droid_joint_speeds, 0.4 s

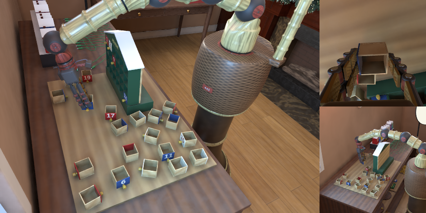R joints 24 71 11 38 2 75 8, 716 -299 104, -23 15 -96, -56 -83 1, 54. Torso joints 415. Camera 1095 444 778, -58 -49 -65, -70 70 11

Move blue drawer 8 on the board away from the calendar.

[-0.03, 0.20, -0.03, -0.14, -0.04, -0.03, -0.15, 0.62, 0.000]
